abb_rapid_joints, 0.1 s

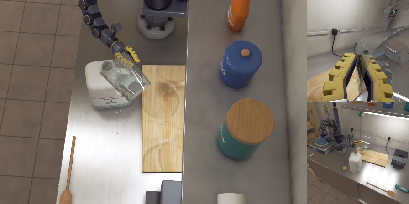R joints 45 11 27 33 44 20 22, 368 -73 325, 69 72 2, 72 -69 12, 0. Camera 1089 -8 1746, -38 1 -93, -6 100 4
MoveAbsJ [44.7,11.5,26.8,32.6,43.9,20.0,22.0], vmax, fine, tool0;
g_MoveTo 0.0;

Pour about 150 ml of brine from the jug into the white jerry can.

MoveAbsJ [44.9,11.7,27.0,32.6,43.6,20.2,21.3], vmax, fine, tool0;
